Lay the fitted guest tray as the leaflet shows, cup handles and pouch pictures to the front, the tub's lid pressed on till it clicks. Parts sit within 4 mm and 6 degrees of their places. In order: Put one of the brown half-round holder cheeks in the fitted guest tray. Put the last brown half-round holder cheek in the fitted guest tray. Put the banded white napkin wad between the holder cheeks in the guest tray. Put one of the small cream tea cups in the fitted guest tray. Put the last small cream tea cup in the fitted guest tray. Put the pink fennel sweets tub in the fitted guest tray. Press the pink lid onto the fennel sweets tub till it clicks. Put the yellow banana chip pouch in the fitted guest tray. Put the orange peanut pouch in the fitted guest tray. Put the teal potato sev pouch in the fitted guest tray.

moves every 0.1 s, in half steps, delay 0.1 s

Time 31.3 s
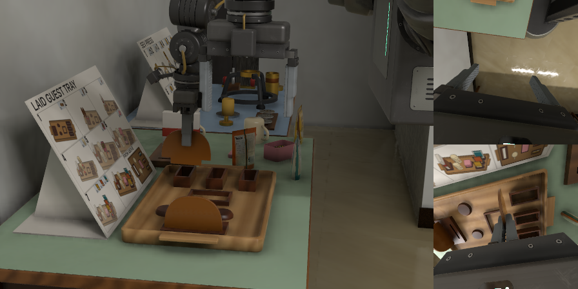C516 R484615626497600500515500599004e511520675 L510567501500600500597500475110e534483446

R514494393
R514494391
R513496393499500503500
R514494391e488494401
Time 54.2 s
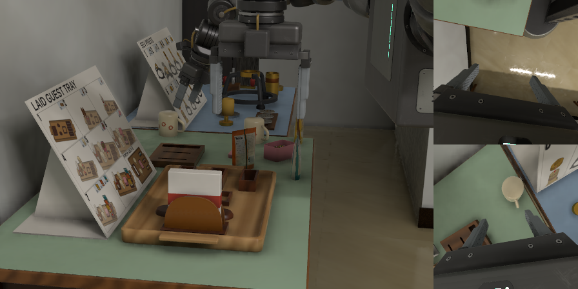C516 R473619746465592516543501590080e557531725 L516567495500600499598500482110e541483442

B500500544
B500500525
R504502505 L500498506
R506504508500502500500 L499498507
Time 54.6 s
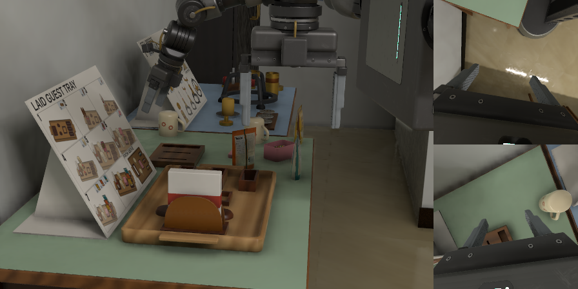C516 R456618730464592513534500594080e538531717 L525567484500600500600500492110e558483434

R502502506 L498498505
hold
hold
hold
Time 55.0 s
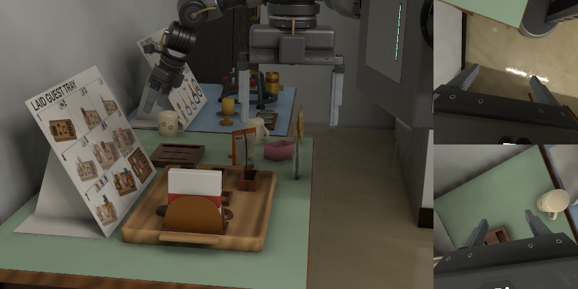C516 R456618731464592513535500594080e539531717 L524567485500600500600500492110e557483435

R500500500
hold
hold
hold
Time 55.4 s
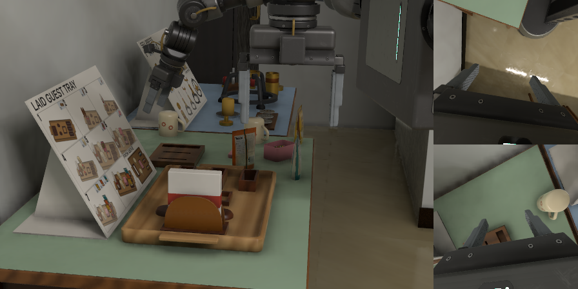C516 R456618731464592513535500594080e539531717 L524567485500600500600500492110e557483435

R515498520502510504500
R531500544502520506500
R544500566504528509500
R550500575506532510500
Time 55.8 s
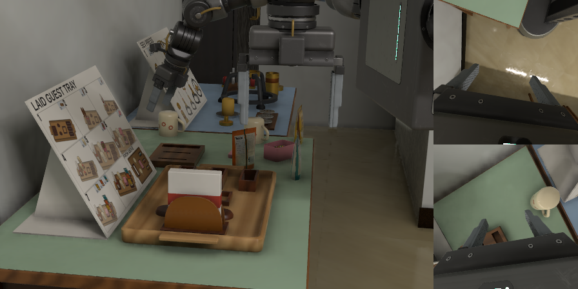C516 R460618737463591518543500590080e542532719 L524567485500600500600500492110e557483435

R554500579506534510500
R551502576506532508500
R536512561507526506500
R519520546506518504500
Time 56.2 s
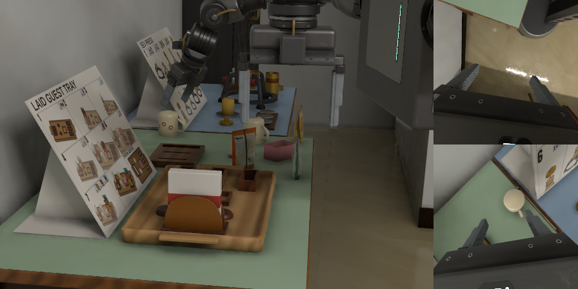C516 R471618753462588530563500578080e553534724 L524567485500600500600500492110e557483435

R506516526
R503508512
R499502503500502500500
hold
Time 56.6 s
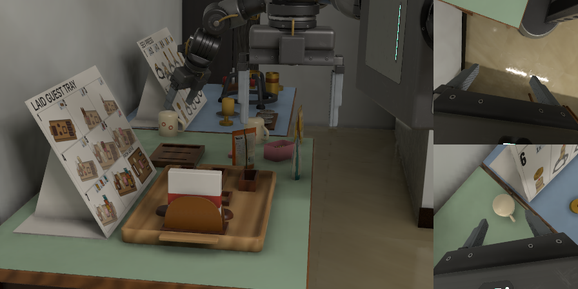C516 R472621758463587534567500574080e553535724 L524567485500600500600500492110e557483435

hold
R500500500
R498502501
R485516511
R473534518500498500500
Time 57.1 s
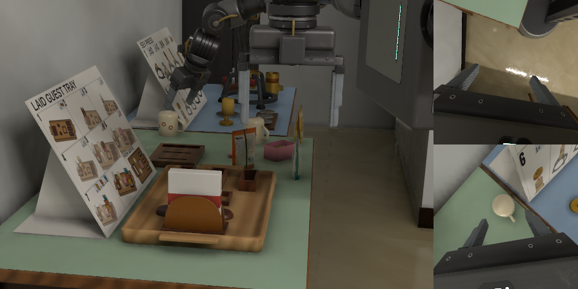C516 R472622758463587534568500574080e552535724 L524567485500600500600500492110e557483435

R468548522
R472554522
R478550520
R485540517501500502470
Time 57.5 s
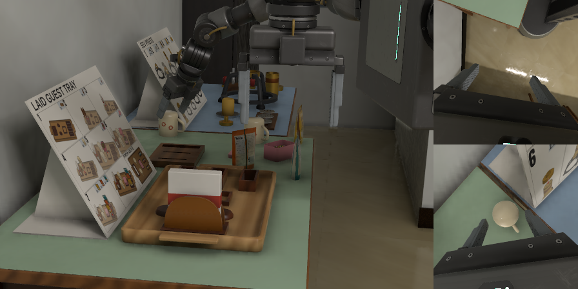C516 R466630762463587533567500574080e543540719 L524567485500600500600500492110e557483435

R491524510
R495512504
hold
hold
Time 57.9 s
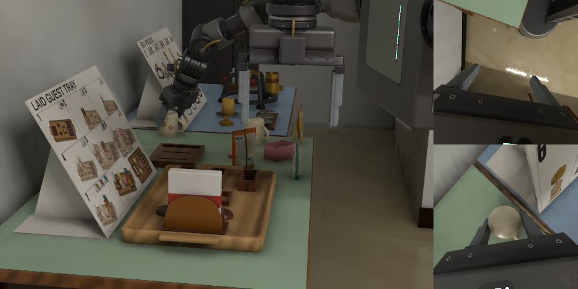C516 R463636764463587534567500574057e538545716 L524567485500600500600500492110e557483435

hold
hold
R500500500500500500490
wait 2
R499476498500500500504
R501452491
R507438465500498500500e531450524
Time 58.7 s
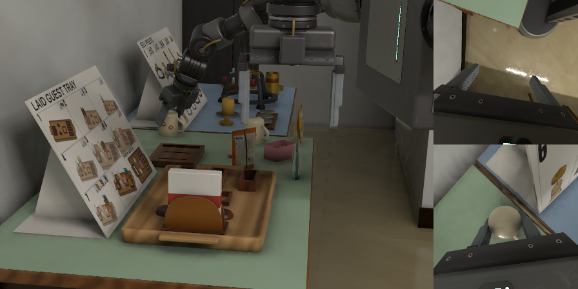C516 R463635764463586534567500574056e538544716 L524567485500600500600500492110e557483435

R513438432500496500500
R515456405500496500500
R516478392500494500500
R515492388499492498500
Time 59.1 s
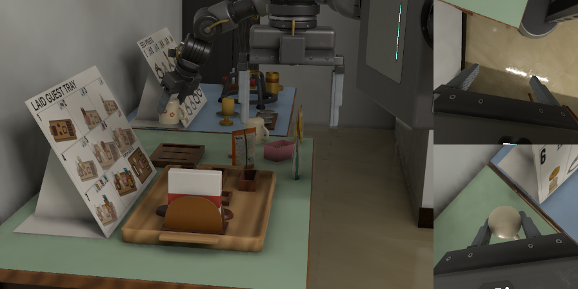C516 R465624752462586533566500576056e547535721 L524567485500600500600500492110e557483435

R515494388499492498500
R516492385498494501500
R516492385498494501500
R514492382499494498500e471490488
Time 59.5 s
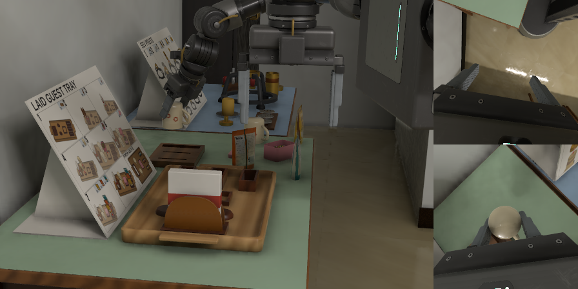C516 R469622729460586531562500579056e550534723 L524567485500600500600500492110e557483435

R511494383499494498500e459488478
R508494382500494500500e449490476
R507494385500492500500e443494471
R504490382500492500500e429488460
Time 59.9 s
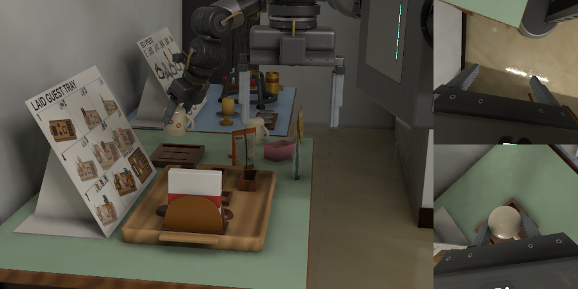C516 R472621705459586529558500581056e543532720 L524567485500600500600500492110e557483435

R502492383499494498500e420490448
R500494383499494498500e412488439
R496494385499494498500e410488429
R494492384500494500500e409484416
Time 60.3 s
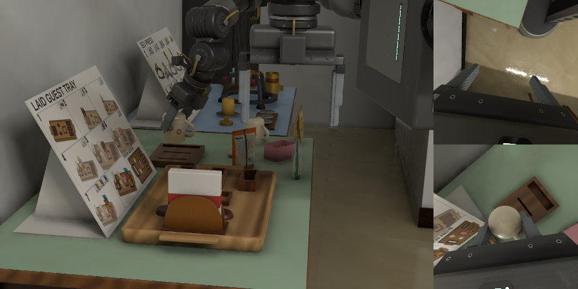C516 R472619681458586527554500584056e528530710 L524567485500600500600500492110e557483435

R492492385500494500500e411474404
R491492387500494500500e415464392
R488490386500494500500e421458381
R488492386500492500500e434466380
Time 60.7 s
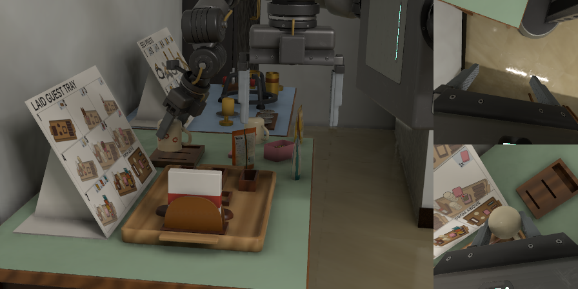C516 R471617657456586525550500586056e509525690 L524567485500600500600500492110e557483435

R486490387500492500500e445470382
R486492387499494498500e455472380
R485490389500494500500e464478381
R489494405500494500500
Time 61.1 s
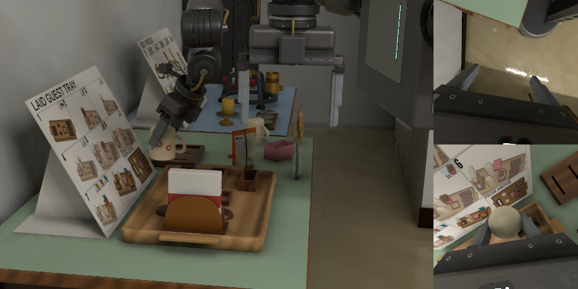C516 R468616634455586523546500589056e497518665 L524567485500600500600500492110e557483435

R491494424
R496496458
R501498487500498500500
hold
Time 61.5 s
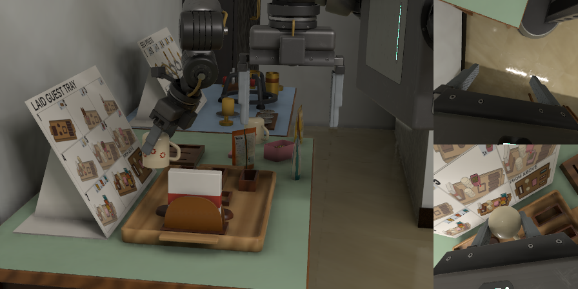C516 R466615618455586522544500590056e494517649 L524567485500600500600500492110e557483435

hold
hold
hold
B497500496
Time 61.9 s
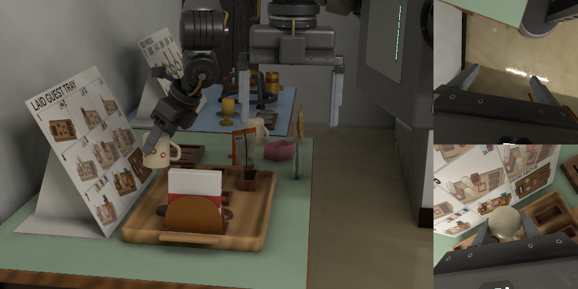C516 R466615618455586522543500590056e494517650 L524567485500600500600500492110e557483435

B488500483
R501498502 B476501465
R506496504 L507496506 B464502449
R509494507 B456502439
